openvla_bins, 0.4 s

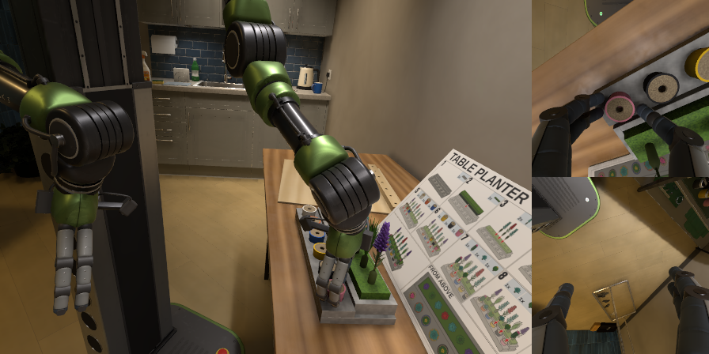R -302 153 441, -15 99 5, 63 14 -76, 126, tips 0 -75 146, 12 74 147, -12 74 147. L 132 205 549, -7 92 38, 54 -28 79, 44, tips 0 31 145, 12 -30 147, -12 -31 147. Base. Camera 453, 6 -92 -40

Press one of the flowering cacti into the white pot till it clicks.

128 128 128 128 128 128 255 128 128 128 128 128 128 128 128 128 128 109 128 128 128 128 91 128 128 128 128 128 128 128 128 128 128 128 128
